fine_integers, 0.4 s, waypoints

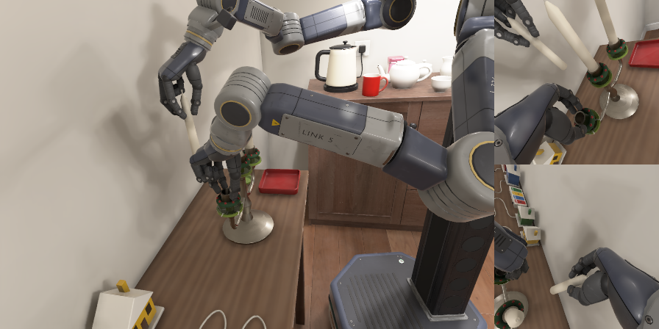R 630 123 1104, 0 0 -100, 89 46 0, 11, tips 15 32 125, 24 58 125, 6 58 126, -10 41 61, -21 40 55. L 551 242 970, -1 0 -100, -65 76 1, 28, tips 14 -24 125, 23 -67 125, 6 -68 125, -9 -40 59, -21 -40 53. Base. Camera 465 731 1288, 7 -88 -48, -99 -2 -11
63002,12294,110374,16237,26852,7,1082,1534,3216,12454,2410,5772,12544,576,5825,12569,-969,4128,6145,-2124,3996,5544,55094,24153,96968,10930,-29416,-103,2806,1380,-2439,12469,2347,-6731,12477,565,-6760,12511,-909,-4005,5910,-2120,-3958,5324,0,0,0

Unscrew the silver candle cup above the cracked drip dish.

63009,12234,110395,16241,26855,6,0,1495,3611,12358,2314,5596,12503,569,5566,12470,-977,4144,6134,-2092,3994,5528,55099,24068,96955,-584,-31398,17,2207,1521,-2967,12421,2364,-6458,12535,628,-6455,12515,-982,-3997,6610,-2119,-3878,5991,-12,18,1
